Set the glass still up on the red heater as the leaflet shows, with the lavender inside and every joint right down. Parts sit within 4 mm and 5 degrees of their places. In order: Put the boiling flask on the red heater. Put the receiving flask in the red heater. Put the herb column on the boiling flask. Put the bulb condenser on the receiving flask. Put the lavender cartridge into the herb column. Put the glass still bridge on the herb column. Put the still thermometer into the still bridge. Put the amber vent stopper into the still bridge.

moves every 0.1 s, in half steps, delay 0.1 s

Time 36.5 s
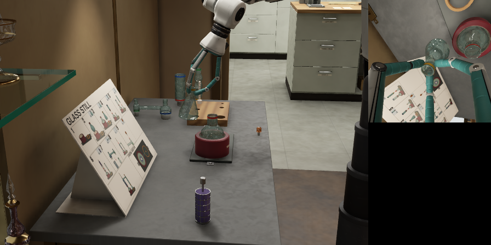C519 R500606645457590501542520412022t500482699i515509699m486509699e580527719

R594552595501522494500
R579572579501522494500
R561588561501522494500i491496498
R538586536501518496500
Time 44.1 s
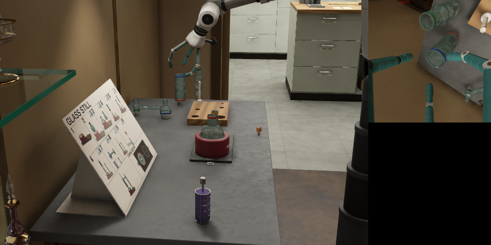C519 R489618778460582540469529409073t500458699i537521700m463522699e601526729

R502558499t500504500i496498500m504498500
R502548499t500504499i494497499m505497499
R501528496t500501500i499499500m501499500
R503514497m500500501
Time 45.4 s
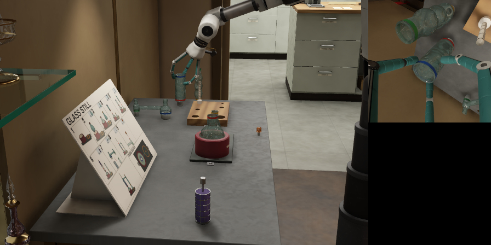C519 R489629778460583539468528409049t500469700i527516700m473516700e597531727

Rt500510497i487492496m514492496
Ri487493496
Rm513492496
hold
hold
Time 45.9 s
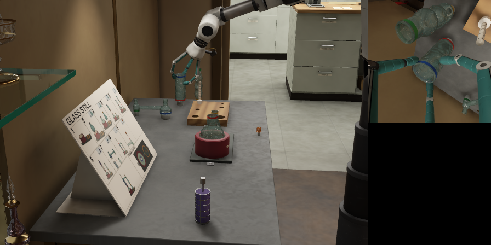C519 R489629778460583539468528409046t500470699i525515699m475515699e597531727

R503474495e498490501
R505454487500496500500
R508436459500492500500
R516432426500486498500t500509498i492496498m511489496
R521436392500482498500
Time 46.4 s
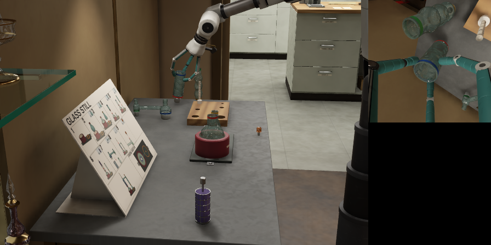C519 R489625778460583539469528409044t500470698i523513698m476516699e599528728

R524444372500478498500
R525456360499478498500
R526464354499478498500
R527470352499478498500
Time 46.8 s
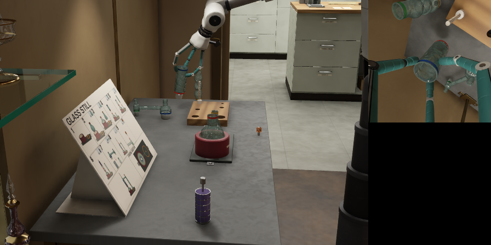C519 R491616762457583535478528407044t500470698i523514698m476515699e608522732

R527474350499476496500m511488496
R528474353499476496500
R527474352499476496500
R528472353499478498500
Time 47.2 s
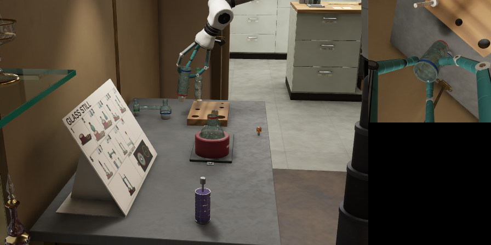C519 R495612736454584529492528404044t500470698i522514698m475515699e612520733

R530472353499478498500
R532468355499478498500e492494498
R532466355499478498500e486494497
R532462355499476498500
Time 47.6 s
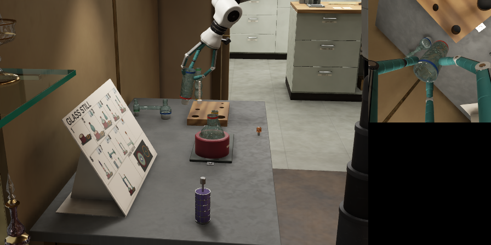C519 R499608713452585523504528404044t500470698i522514698m475515699e612520733

R534460356499476496500
R533456358499476496500
R535454358499478496500i494496499m511488496
R535450360499478498500
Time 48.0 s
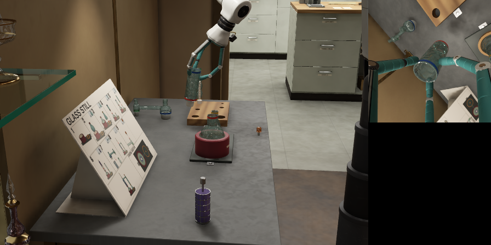C519 R504602691451585516516527405044t500470698i522514698m475515699e608519732

R537448361499478498500e456498487
R538446363499478498500
R540446364499476496500
R541450362499476496500
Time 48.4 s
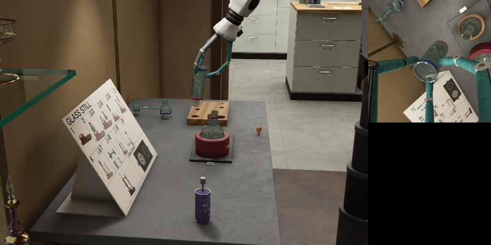C519 R508596672450586510526526407044t500470698i522513698m475514699e601520730

R539454361499476498500
R537464369499478498500
R534478381499482498500e429508462
R526500412500486498500e448510470
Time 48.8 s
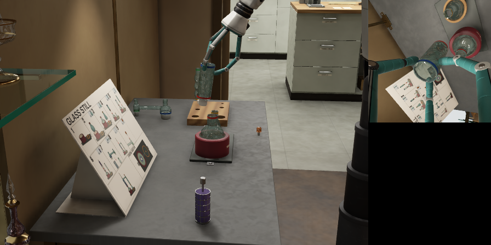C519 R514589650451587504538525411044t500470698i522513698m475514699e589521725

R518516443500490498500i495496499m511487496e470512480
R511520472e491508494
hold
R503504495
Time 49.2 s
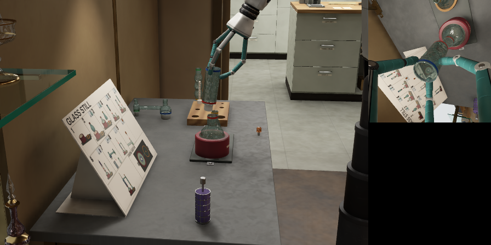C519 R518589636452588500545525414044t500469699i522513699m475514699e581523720

hold
hold
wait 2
R502498499i496496499m512488496
hold
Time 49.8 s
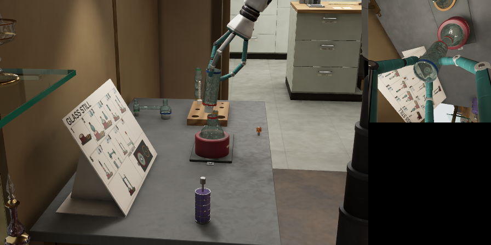C519 R518590636452588499546524415044t500469699i522513699m475514699e581523720

hold
R500500498500500498500
R498504500500500490500
R496506499500500484500
R497508497499500481500
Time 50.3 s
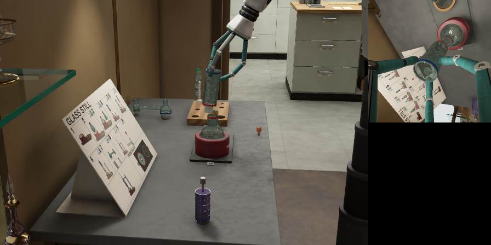C519 R518591636452588499546524415044t500469699i523513699m475514699e580523720

R499508498500500485500
R501510496
R503510497
R502512499
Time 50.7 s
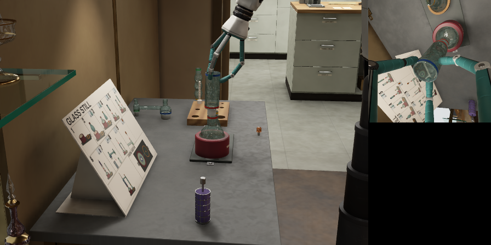C519 R518593636461592499548520414044t500469699i523513699m475514699e579523719

R500512498
R500512498
R500510498
R503510497
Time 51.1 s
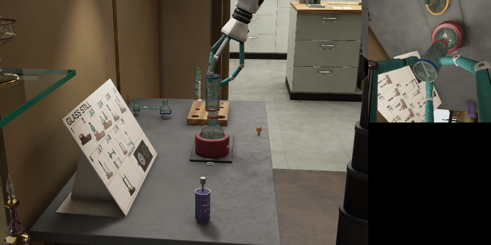C519 R518595636462592499548519414044t500469699i523513699m475514699e579524718

R503510497
R503512497
R502512499
R500512498
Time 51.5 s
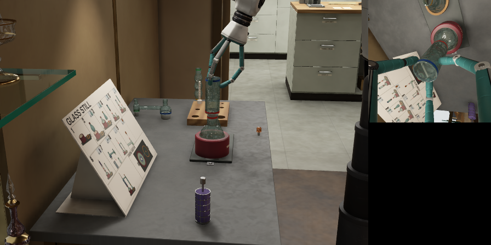C519 R518597636462592499548519414044t500469699i523513699m475514699e579525718

R500508498
hold
hold
R503502497t499507499i497497499m509491497
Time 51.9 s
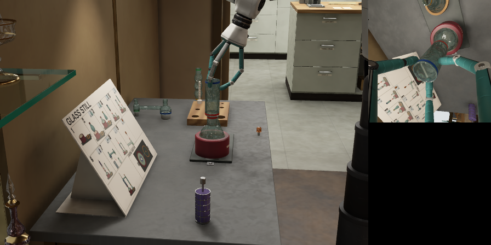C519 R518599636461592499548519414045t500469699i523513698m475514699e579526718

Rt500502500i499499500m503497499
Rt500499500i501500500m499500500
Rt500499500i501501500m499501500
Rt500499500i502502500m499501500
Rt500498500i503502500m498501500
Rt500497500m498501500
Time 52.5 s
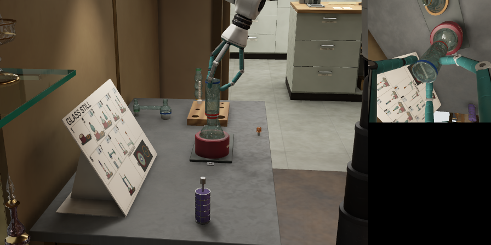C519 R518599636461592499548519414049t500467699i524514699m473515699e579526718

Rt500498500i502501500m498501500
R502494499t500498500i505503500m497502500
R502474499t500496500i508505500m494504500
R502450500500504500500t500499501i505503501m497502501
R498416510501510502500
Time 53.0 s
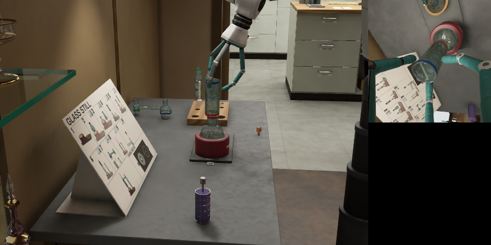C519 R518599636461592499548519414059t500463699i530517699m469517699e579526718

R494396523501518502500m501500500e506456510
R485392552503524503500e521450522
R478406581503528503500e541454533
R471434608503528503500e562464540
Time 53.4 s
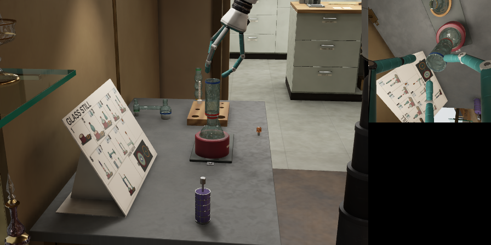C519 R517585639460592503541520411061t500463700i532519700m468518699e579520719

R467462626503528505500
R465488633503528505500
R462506635503528505500
R462520635503528505500
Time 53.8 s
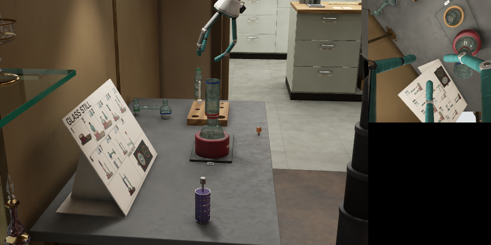C519 R511577658460591510527522406061t500463700i532519700m468518699e589516725

R462528635503528505500
R465534633503528505500
R469538632505528505500
R473540633505528505500
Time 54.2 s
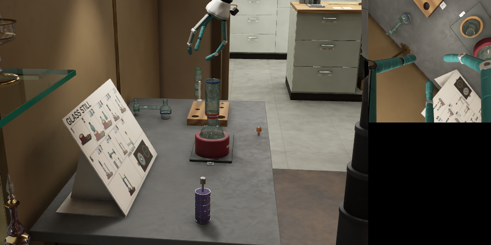C519 R505581680460590517512523404061t500463700i532519700m468518699e598516729

R477540634505530505500
R483540636503530505500e538496512
R487540637503528505500
R492540638503528505500
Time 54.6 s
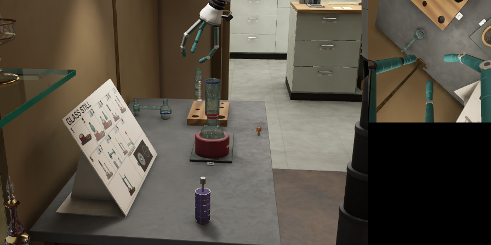C519 R501588702461589525497525403061t500463700i532519700m468518699e604517731

R497540637505528505500
R501540636505528505500
R505538637505528505500
R509538638503528505500
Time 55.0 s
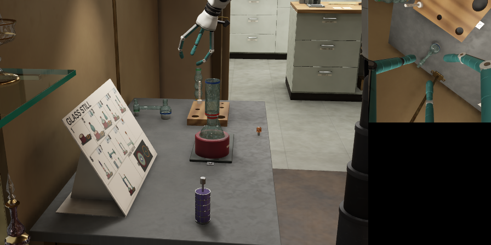C519 R500594724463588532482526405061t500463700i532519700m468518699e609517732

R513538637503528505500
R518538636503528505500
R522538635505528505500
R526538636505530505500
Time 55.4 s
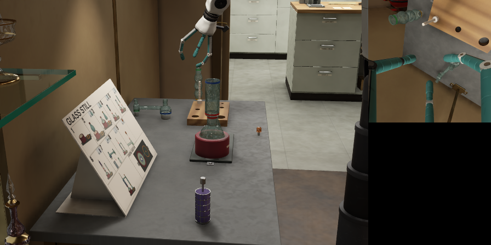C519 R501601746467586538467527410061t500463700i532519700m468518699e611518733

R528536635505528505500
R530536629503528505500
R528532620503526505500
R525526599503522505500
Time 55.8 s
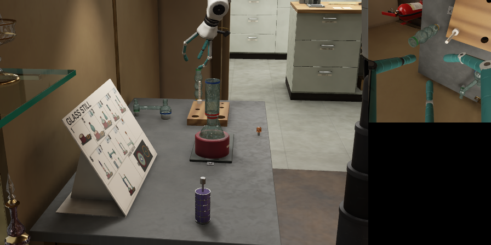C519 R505606765471585544454528415061t500463700i532519700m468518699e612519733

R521518573503516505500
R514508543
R509502521
hold
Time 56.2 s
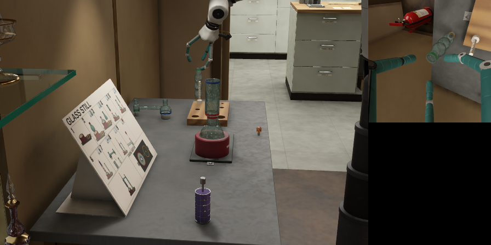C519 R509611782474584548444527422061t500463700i532519700m468518699e612520733

hold
hold
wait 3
R501494494
hold
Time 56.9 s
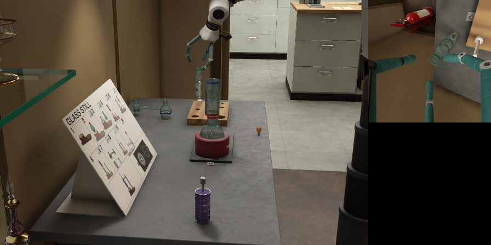C519 R509612783474584548443527422061t500463700i532519700m468518699e612520733

hold
hold
hold
R502514499e488502497
R504534499t500503500i497499500m502499500
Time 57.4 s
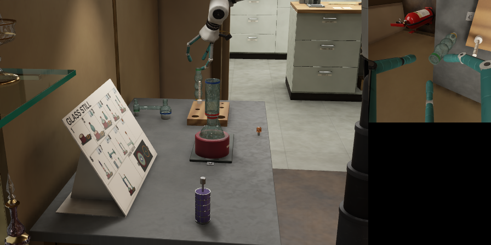C519 R509611783474584548444527422061t500463700i532519700m468518699e612520733

R502554499500502500500t500506500i496497500m504498500
R502566499i496497500
R502568499t500501500i499499500m501500500
R502564500t500505499i493496499m506496499
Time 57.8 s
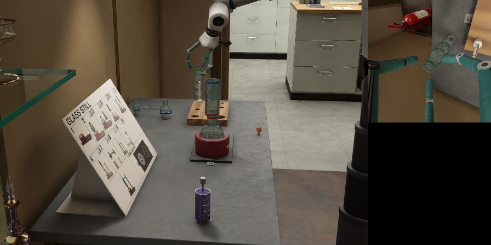C519 R509620783474584548443527423052t500469700i529516700m471517699e609522732

R502554499t500501500i498499500m502499500
R502542499
R503526497t500498500
R503512497
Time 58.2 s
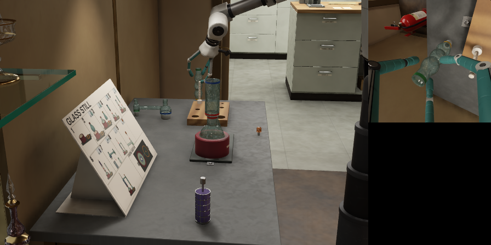C519 R509629784475584548443527423047t500470700i526515700m474515699e606525731

hold
Rt500503500i497499500m502499500
Rt500509500i495498500m507496500
Rt500510500m509495500
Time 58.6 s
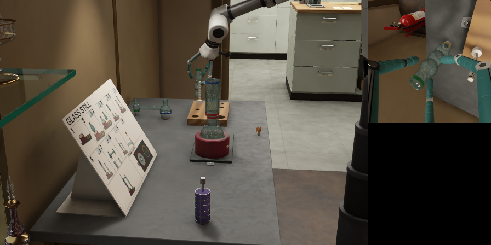C519 R509630784474584548443527423045t500471699i525514700m475515699e605526730

Rt500505500i496497500m504498500
Rt500499500i496497500m499500500
Rt500503499i497498499m504496499
Rt500508498i492496497m510493497
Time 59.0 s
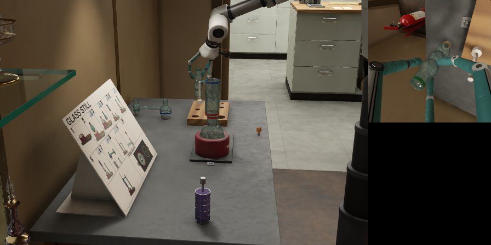C519 R509630784474584548443527423036t500476700i520511700m478514700e605526730

Rt500509498m511493497
Ri493496498m510494497
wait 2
R501474494500498498500
R495450488500494498500
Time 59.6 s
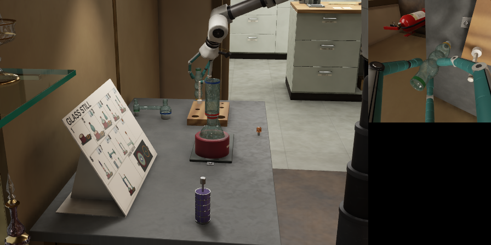C519 R509630784474584548443527423033t500478699i519511699m479513700e605526730

R477424468500488500500
R459412442500482500500
R438412417500478500500t500508497i492495497m511492496
R430420400500474500500t500509497i490494497m512491496
